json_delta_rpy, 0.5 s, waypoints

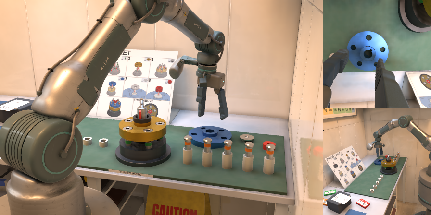R 691 -38 105, 0 7 -100, 0 100 7, 69. Base. Camera -405 -563 556, 80 50 -34, 53 -85 -1

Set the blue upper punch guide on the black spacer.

{"arm": {"position": {"x": -1.1, "y": 0.8, "z": -60.4}, "rotation": {"roll": 0.1, "pitch": -0.4, "yaw": -1.7}}, "base": {"forward": 0.1, "left": 0.0, "turn_left": 0.0}}
